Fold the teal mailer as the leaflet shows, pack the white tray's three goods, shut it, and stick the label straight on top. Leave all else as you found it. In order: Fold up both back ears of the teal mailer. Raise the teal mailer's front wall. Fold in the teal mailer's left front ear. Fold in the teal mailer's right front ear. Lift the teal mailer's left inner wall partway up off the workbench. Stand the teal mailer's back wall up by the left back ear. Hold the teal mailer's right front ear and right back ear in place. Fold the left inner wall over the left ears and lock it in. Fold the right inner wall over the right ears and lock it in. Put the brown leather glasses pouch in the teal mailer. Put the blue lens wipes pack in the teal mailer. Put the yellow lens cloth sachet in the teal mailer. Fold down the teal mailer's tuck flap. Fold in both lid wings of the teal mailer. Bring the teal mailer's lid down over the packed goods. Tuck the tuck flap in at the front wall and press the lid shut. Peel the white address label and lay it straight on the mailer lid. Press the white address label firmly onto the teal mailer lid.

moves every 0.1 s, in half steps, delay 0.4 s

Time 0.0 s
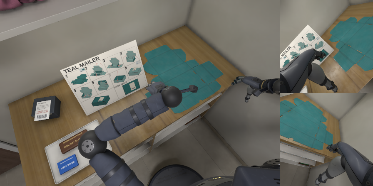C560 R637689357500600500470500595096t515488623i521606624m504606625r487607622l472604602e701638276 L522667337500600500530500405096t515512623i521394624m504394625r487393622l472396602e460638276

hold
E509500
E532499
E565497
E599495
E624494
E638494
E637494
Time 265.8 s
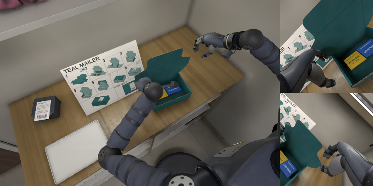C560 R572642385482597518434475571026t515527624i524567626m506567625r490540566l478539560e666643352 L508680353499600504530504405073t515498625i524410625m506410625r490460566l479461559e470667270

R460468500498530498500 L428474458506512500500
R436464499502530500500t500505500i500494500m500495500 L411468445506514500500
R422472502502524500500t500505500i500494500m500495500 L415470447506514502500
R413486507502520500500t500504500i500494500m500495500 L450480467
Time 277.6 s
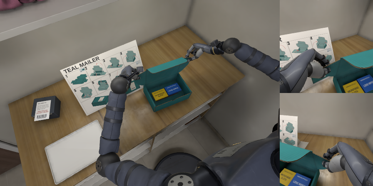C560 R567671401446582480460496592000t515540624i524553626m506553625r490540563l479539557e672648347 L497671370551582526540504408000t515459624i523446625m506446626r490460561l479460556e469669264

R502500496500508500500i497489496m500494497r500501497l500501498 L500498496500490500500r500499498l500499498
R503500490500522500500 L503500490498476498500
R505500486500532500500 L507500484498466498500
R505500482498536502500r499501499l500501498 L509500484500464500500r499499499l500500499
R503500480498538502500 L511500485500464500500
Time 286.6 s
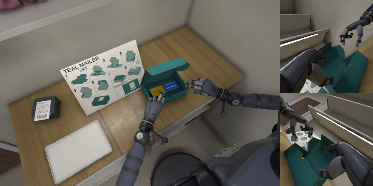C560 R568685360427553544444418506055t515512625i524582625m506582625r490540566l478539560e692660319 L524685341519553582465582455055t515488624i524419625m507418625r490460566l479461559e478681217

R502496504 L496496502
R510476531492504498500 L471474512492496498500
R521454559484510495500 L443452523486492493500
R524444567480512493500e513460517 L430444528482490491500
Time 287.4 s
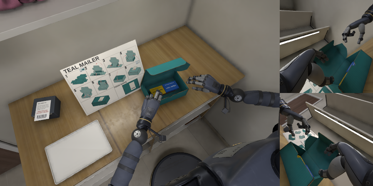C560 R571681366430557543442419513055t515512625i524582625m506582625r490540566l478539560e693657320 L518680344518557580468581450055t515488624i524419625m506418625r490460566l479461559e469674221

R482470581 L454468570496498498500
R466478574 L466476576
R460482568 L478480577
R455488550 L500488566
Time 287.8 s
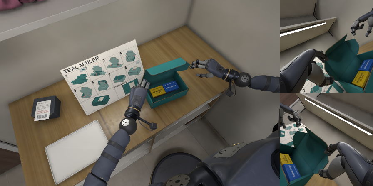C560 R574669381436565540441424527055t515512625i524582625m506582625r490540566l478539560e694643329 L504669351517565574478576438055t515488624i524419625m506418625r490460566l479461559e454654229

R454496530 L517496551
R466502504 L525502525
R483504483 L526504501
R490504471 L524504491
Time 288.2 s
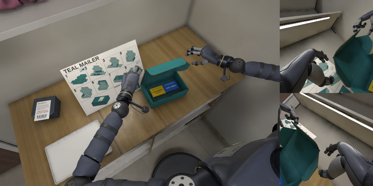C560 R568664398436566539441425530055t515512625i524582625m506582625r490540566l478539560e686641339 L496664367517566573479575437055t515488624i524419625m506418625r490460566l479461559e451647243

R490506469 L523504491
R487506475 L522504495
R485504481 L520502499
R483502485 L522502501
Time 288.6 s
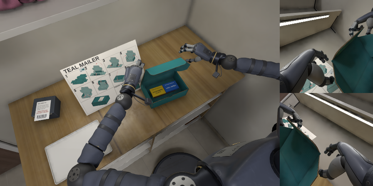C560 R561664400436566539441425530055t515512625i524582625m506582625r490540566l478539560e680641344 L501665373517566573479575437055t515488624i524419625m506418625r490460566l479461559e453649251

R481502487 L522502503
R481502489e487496511 L520502505
R482504493t502501500 L516504507t502499500
Rt503501500 L510504507t503499500
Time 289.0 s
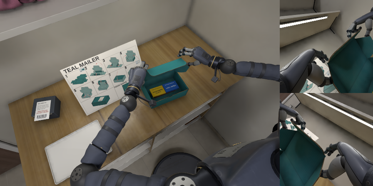C560 R558665395436566540441425530055t514512624i524582625m506582625r490540566l478539560e679641345 L505665372517566573479575437055t514489624i524419625m506418625r490460566l479461559e454651251

hold
R498502500 Lt504499501
Rt504501500
hold
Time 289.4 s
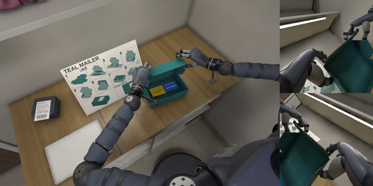C560 R555666392436566540441425530056t513511624i524582625m506582625r490540566l478539560e677640347 L509666373517566573479575437056t513489624i524419625m506418625r490460566l479461559e455653254

hold
Rt504501500 Lt503499500
hold
Lt504499500
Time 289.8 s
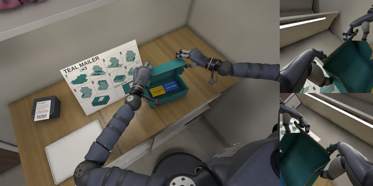C560 R554666392437566540440425530055t513511624i524582625m506582625r490540566l478539560e676640347 L510666373517566573479575437055t514488624i524419625m506418625r490460566l479461559e455653254

R498504496t504501501 L504506498
R501508490502500502500 L508508492502498500500
R507510478506500502500 L513512481506498502500
R512514469510500505500 L516514469510500505500t503500500e512532469
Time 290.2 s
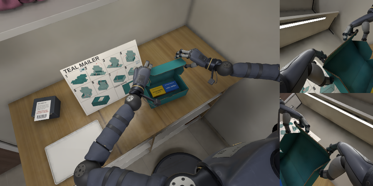C560 R554666392437566540440425530055t514512624i524582625m506582625r490540566l478539560e676640347 L510666373517566573479575437055t515488625i524419625m506418625r490460566l479461559e455653254

R516516459510500507500 L520516459512500505500
R521518451512500507500 L523516453512500505500
R521520449512500505500 L525520449512500505500
R521522449512500505500t503501500 L523522449512500505500
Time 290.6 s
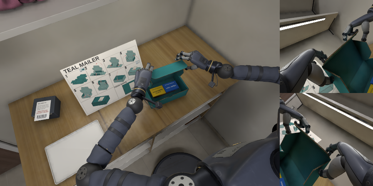C560 R555667389436565541441424527055t515512625i524582625m506582625r490540566l478539560e677643345 L511667370515565575478576439055t515488625i524419625m506418625r490460566l479461559e456657252

R521524451512500505500e522522465 L523524451512500503500
R521526451510500505500e522516469 L523526453510500503500t502499500
R518526455506498504500 L520528455506500502500
R516528459 L518530459504500502500
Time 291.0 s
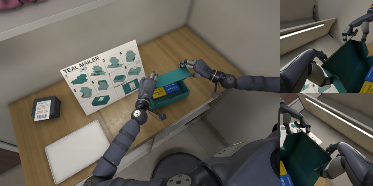C560 R559671379434558547444420521055t515512625i524582625m506582625r490540566l478539560e682650338 L516671361513559580475580445055t515488624i524419625m506418625r490460566l479461559e460665242

R514530467502500502500t502500499 L516532467504500502500
R511534473504500502500 L513534473504500500500t502500500
R509536476i500499500 L511534477504500500500
R509532480502500500500t502499500 L509534480
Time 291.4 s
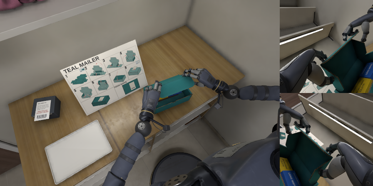C560 R564676370432553550446417516055t516512625i524582625m506582625r490540566l478539560e687654331 L520676351512554583473583450055t516488624i524418625m506418625r490460566l479461559e468675230

R505520486 L507522488
L502508496
R500502500500500500500 Lt501500500
Rt501500501
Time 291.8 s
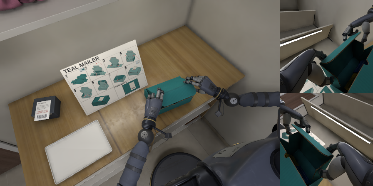C560 R566683364431552551447416514055t516512624i524583625m506582625r490540566l478539560e689657327 L523683345511552585473584453055t515488624i524418625m506418625r490460566l479461559e479683220

hold
R500498502498500498500 L502498500500502502500
R500490502491502489500t501501500 L500494502492508504500
R500480502483504481500i500499500e505464522 L498492502484514507500
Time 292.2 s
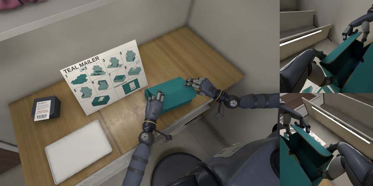C560 R567685363431551551447416513056t516511624i524582626m506582625r490540566l478539560e689657326 L523685344511552585473584453055t515488624i524418625m506418625r490460566l479461559e483685217

R498474500477504475500e502448534 L494492502477516509500
R498476500477504473500t501502500e498444538 L492494502477516511500
R500480496477504473500 L494492502477516511500t501499500i501502500
R504484496477504475500t500503500 L496492500477516509500i501503500
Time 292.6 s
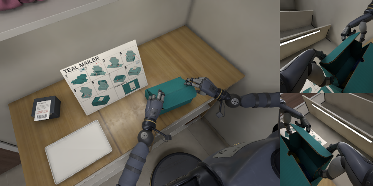C560 R567684363434557549443420518056t516511625i524582626m506582625r490540566l478539560e689656326 L523684344513555582469581451056t515489624i523418625m506418625r490460566l479461559e478682220

R502488496475502475500 L494492502477516509500t499499500i501503500
R500490496477502475500t500503500 L494492502477516509500t499500500i500503500
R498490496479504475500 L496492502479516509500i500504500
R498490496479504477500t499500500 L496492502479516509500
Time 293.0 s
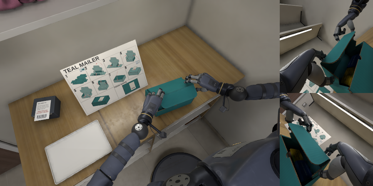C560 R567680362449576540430436531057t515510625i524581626m506582625r490540566l478539560e689645334 L522683344518569570457569443057t516489624i524416625m506418625r490460566l479461559e457660232

R500488498479504477500t500499500 L498492504479514509500
R500488500477504477500 L498492504479514509500i500504500
R490488497477504475500t500499500 L498494504479516511500
R469488488477502475500e435472549 L498492506479518511500
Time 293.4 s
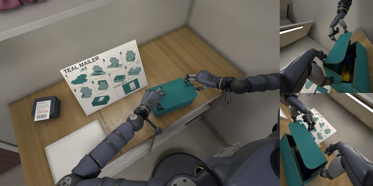C560 R568678361465590528420456542054t515513625i524581626m506582625r490540566l478539560e685636341 L521681344520580556446557438056t515488624i524417625m506418625r490460566l479461559e449640242

R453488481477502475500e411468555 L496492506477516511500
R447488479477504473500e403470553 L496492506477516511500
R447490477479504477500 L496492508477516511500
R449498475t501503500 L498490508477516511500i500499500e553414557
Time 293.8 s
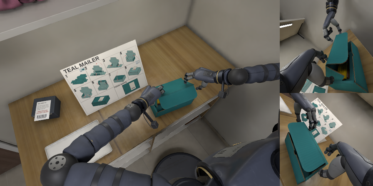C560 R567676360483598514416478549054t515512625i524581626m506582625r490540566l478539560e679630348 L521680344520589542435544438055t515488624i524419625m506418625r490460566l479461559e447618253

R457508478t504507500 L502492506477516511500e542448544
R475512485t507511500 L504496504477518511500t501497500i500501500e536466540
R491516489504502502500t509514501 L505494512479516509500t502487500i500504499m500504499r500500499l500500499e536474540
R501524486512502507500t510516501 L508492534486508507500t502475499i500509499m500509498r500500497l500500498e532490542
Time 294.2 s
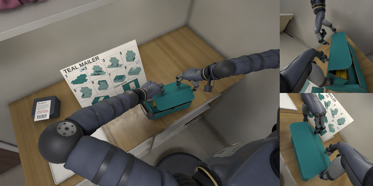C560 R557674355501600499415501552062t511505624i524581626m506582625r490540566l478539560e660624359 L519678346517595525425529440059t514493624i523421625m506418625r490460566l479461559e456593268

R503524482516500509500t510517500 L515498559494504506500t503463496i500515498m500514497l501500497e529508550
R503518486510500507500t505513501i501496500m500497500 L526512577496502506500t505460494i500513498m500512497r500500497e536526568
Rt502523498i501490499m500491498r500500497l500500498 L537526586496502506500t505494500i501490501m500492501r500500502l500500502e546538579
Rt500536495i502483498m500485497l501500497 L547532591496504506500t507498501i501485502m500487503r500500502l500500502e552548581
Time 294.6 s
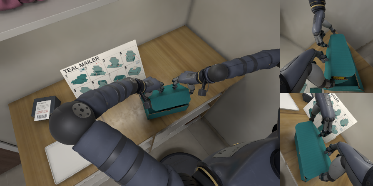C560 R553676352501600501415500553064t510503624i523582625m506582625r490540566l478539560e653625361 L518677348512599509418515445063t513499624i523421625m506420625r490460566l479461559e464584276

R492508494t499547491i503479497m500483495 L551532591496502508500t508498502i501484502e556554579
Rt499543492i504480497m500490497r500500497l501501497 L551530591496500508500t511490501i500495500r500500501l500500501e562556573
Rt496536495i505483499m500498500r500500497 L550536585496502506500t512484501e564566568
Rt492525497i506487499m501506502l500500498 L548546577496502504500t513480501e563576559
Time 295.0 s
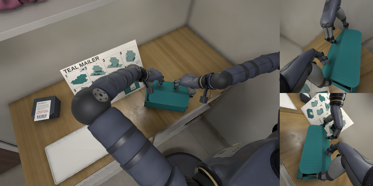C560 R555678351497600508416493554062t519502624i518582625m506577624r490540565l478539559e654628360 L521681364507600505416508446052t509493623i523427625m506426623r490460564l479461558e470589288

Rt490514499i506491500m501510503r500500497l500500498 L543560560498500504500t513478500i500501500e552582545
Rt489506499i506494500m501511503l500500498 L530578530t512477500e527588525
Rt492503499i503498500m500508502r500501497l500501498 L520586501498500502500t511478499e512582509
Rt496502500i501503501m500506502l500501498 L511584489t511480499
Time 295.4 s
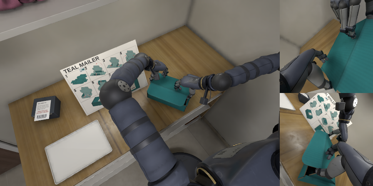C560 R555678351495599510417490555046t527512624i517581625m505565621r490540561l479540555e654629360 L527688382501600501414502448068t510501624i524418625m506418625r490460566l479461559e482602304

R498504508498500500500t498498500i501507501m500506501r500500505l500499504 L498506508498500500500i500502501
Lt504491499
R502502504500500500500 Lt502495499
Rt500499500l500500502 Lt499500500
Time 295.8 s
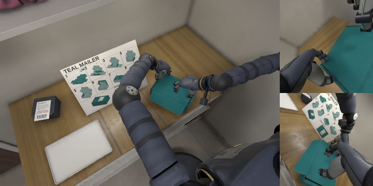C560 R554679349497600508416493553046t516515624i523576625m506577624r490541558l479540553e653628360 L532695388501600501414502448051t519483624i524417625m506418625r490460566l479461559e488618309

Rr500500502l500500502 Lt498502501
Lt497505501
Rr500500502l500500502 Lt497506501
Lt496507501
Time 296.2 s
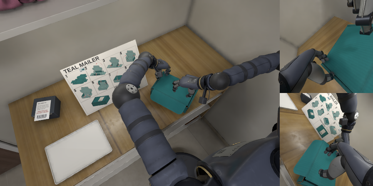C560 R554679350497600508416493553054t515512624i524582626m506582625r491540563l478539557e653629360 L532695390503600500414502449044t522477623i524419626m506418625r490460566l479461559e489617309

Lt496507500i500499500
Rl501500500 Lt497506500
R504502494505498510500 L500500498t497505500i500498500
R509504486511494525500 L500492498
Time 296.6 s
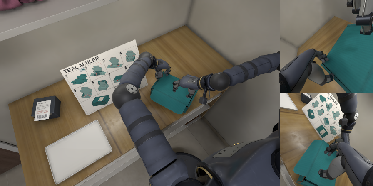C560 R554679350497600508416493553055t515512624i524582626m506582625r491540565l478539559e654628360 L532695389502600501414502448049t519482624i524419626m506418625r490460566l479461559e489617309

R515504483514492533500 L500486498507498490500t500501500
R517504481514492533500 L502484500515498479500
R515504479514492533500 L500484500519498473500
R511508479514492533500 L498486500520496469500t500499500i500501500
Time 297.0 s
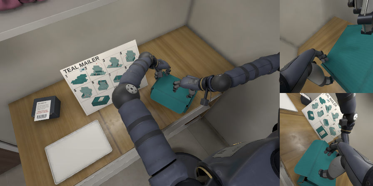C560 R554679350491599511416487552055t515512624i524582626m506582625r491540566l479539559e655629359 L532694389503600501414502448056t515488625i523418626m506418625r490460566l479461559e489617309

R513510479516494535500t500498500 L498488502520496469500
R517512477516494535500 L498490502520496471500
R521516475516494535500 L500498498513498479500
R522520471516494535500e547540438 L498508496507498490500
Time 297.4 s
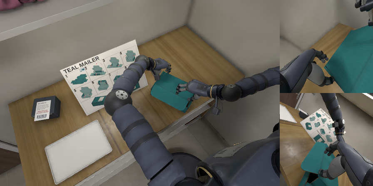C560 R556680346466592520419461544054t515513624i524582626m506582625r491540566l479539559e668638352 L533691390518598511417521448056t515489625i523417626m506418625r490460566l479461559e482620305

R522524471516494533500t500497500e541540436 L498510496502500496500
R519524473516494533500t500499500e535542436 L500506498
R519528475514496533500
R517530475514496531500t500501500
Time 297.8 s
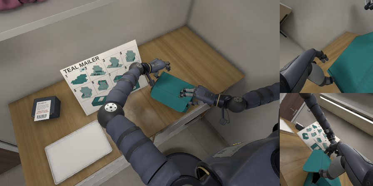C560 R559682341443577528431437534054t515512624i524582626m506582625r491540566l479539559e680648340 L533689390534591523424541450055t515488625i523418626m506418625r490460566l479461559e475631299

R515534475516496533500
R515536479516498535500
R511528483513496527500
R505514488505496514500
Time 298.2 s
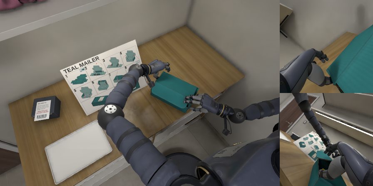C560 R563687335426558533447419524056t515511624i524582626m506582625r491540566l479539559e688656327 L533691390535591523424542450055t515488625i523418626m506418625r490460566l479461559e474633298

R500504496502500504500
hold
hold
R512496493 L490488505
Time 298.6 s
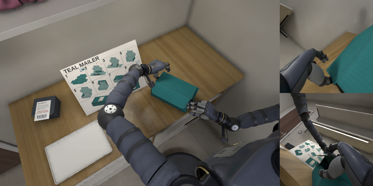C560 R566692331415538536465407515056t515511624i524582626m506582625r491540566l479539559e687663323 L533691390535591523424542450055t515488625i523418626m506418625r490460566l479461559e474633298

R528494492498500498500 L481474511
R551490517495502490500 L476456509
R569486552491504479500 L476446503
R568484572489506475500 L476446495498502504500
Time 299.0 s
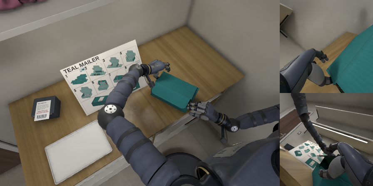C560 R566693331415537537466407514056t515511624i524582626m506582625r491540566l479539559e686664322 L533690390535591523424542450055t515488625i523418626m506418625r490460566l479461559e474633298

R556488575487508473500 L477454489495504510500
R540494578486508471500 L479466485493506514500
R528500578484510469500 L485478481491508518500
R520502579482510469500 L487484477491510520500
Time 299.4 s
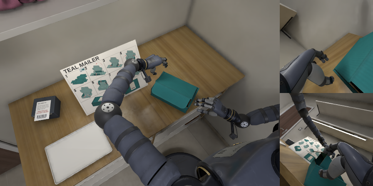C560 R578691337420548536457412520055t515511624i524582626m506582625r491540566l479539559e694652322 L528681391535591523424542450055t515488625i523418626m506418625r490460566l479461559e473628297

R516502579482510469500 L489488475491510522500
R514502571485510473500 L493492476489510519500
R511502559487508477500 L497494480491508518500
R509504553487508479500 L497496482493508516500
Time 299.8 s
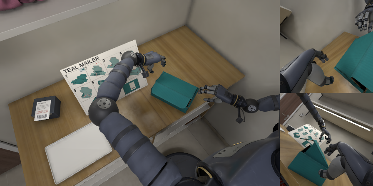C560 R586691354435568534441427533055t515512624i524582626m506582625r491540566l479539559e701637322 L524674387525595517417530452055t515488625i523418626m506418625r490460566l479461559e471618297

R500504546487508479500 L501496480493506514500
R492506544489508479500 L503498480493504512500
R486508541489506481500e469476548 L505498480495504510500
R470514544485506477500e448474567 L513500475496506508500
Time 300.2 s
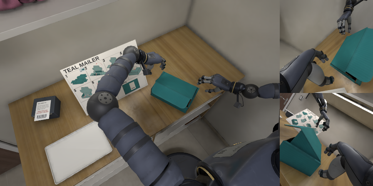C560 R590692369451582529430443544055t515512624i524582626m506582625r491540566l479539559e700633324 L522673382513599509411515457055t515488625i523418626m506418625r490460566l479461559e472609297

R447518551481508473500 L526502465496504508500
R427524552478508471500 L538504458
R417526550478508469500 L546506454
R415526548478508469500 L555506453500502500500
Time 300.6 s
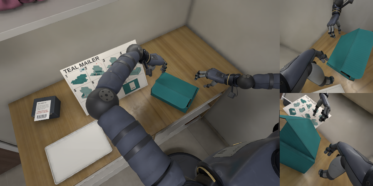C560 R588694378465591523425458552055t515512624i524582626m506582625r491540566l479539559e695629332 L522672378504600505409506460055t515488625i523418626m506418625r490460566l479461559e473604297

R415526546478508471500e352454568 L559508453
R440516531483508479500 L544506466
R475504513 L519502487
hold
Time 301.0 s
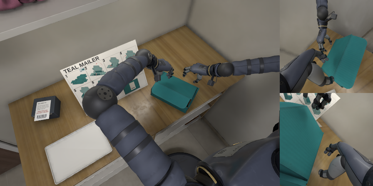C560 R573700389488599509422485560055t515512624i524582626m506582625r491540566l479539559e674623352 L531673369502600503408503461055t515488625i523418626m506418625r490460566l479461559e473598295

hold
R500500498
hold
hold
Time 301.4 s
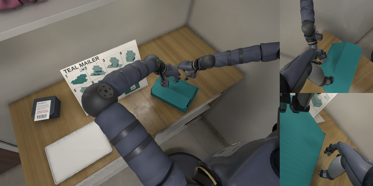C560 R564703394501600500423500564055t515512624i524582626m506582625r491540566l479539559e652616361 L538675363502600503408503461055t515488625i523418626m506418625r490460566l479461559e474594295

R496500500 L498502500
L498500500
hold
hold
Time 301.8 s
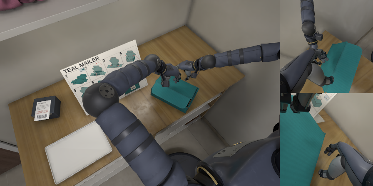C560 R564703394500600500424500564055t515512624i524582626m506582625r491540566l479539559e652617361 L538674363502600503408503462055t515488625i523418626m506418625r490460566l479461559e474595295

L500500500
R498500498500498500500 L498502494502500498500
R490494493500492500500 L496512464513498491500
R483486489500488500500 L491522435523498483500
R479488485500488500500 L491522447529500480500
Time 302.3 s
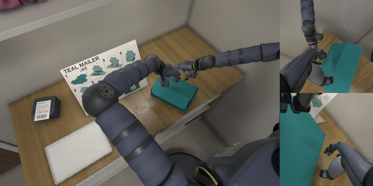C560 R563703394500600500424500564055t515512624i524582626m506582625r491540566l479539559e651617361 L538674363502600503408503462055t515488625i523418626m506418625r490460566l479461559e474595295

R481494487500490500500 L495522478531500480500
R490500495 L500520498531500480500
R498502500500498500500 L504518502531500480500
L502514500531500480500
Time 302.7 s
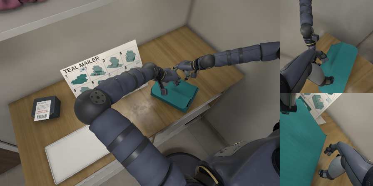C560 R562702393500600500420500561055t515512624i524582626m506582625r491540566l479539559e650616361 L538677357508599512408512461055t515488625i523418626m506418625r490460566l479461559e467597288

L498510498531500480500
L498506498531500480500
R498500500 L500504500531500482500
L502500506527500483500
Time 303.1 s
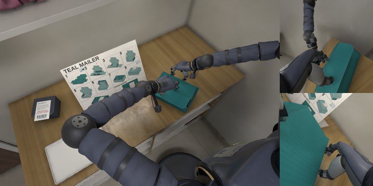C560 R559701392500600500418500557055t515512624i524582626m506582625r491540566l479539559e649615362 L538681355523591535412534467055t515488625i523418626m506418625r490460566l479461559e456614278

L505494510521500487500
L509492511517500489500t500500499
L509494511515500489500
Ri500500499 L508502508519502487500
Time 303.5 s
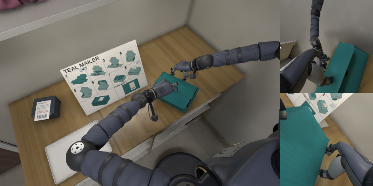C560 R559701391500600500418500557055t515512624i524582626m506582625r491540566l479539559e649615362 L538682355534577554418553477055t515488625i523418626m506418625r490460566l479461559e453639265

L506506508523502485500t499498500
L506510508523500485500
L506510508525500485500
L506512508525500483500t499497500
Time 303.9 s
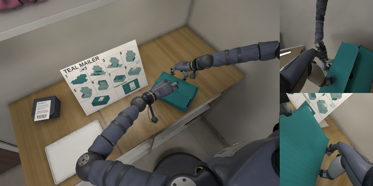C560 R559701391500600500418500557055t515512624i524582626m506582625r491540566l479539559e648615362 L539680357540565564423562485057t516490624i523418626m506418625r490460566l479461559e457653260

Ri502500501 L508512506523500485500
L506508506515500491500t499498501
hold
hold
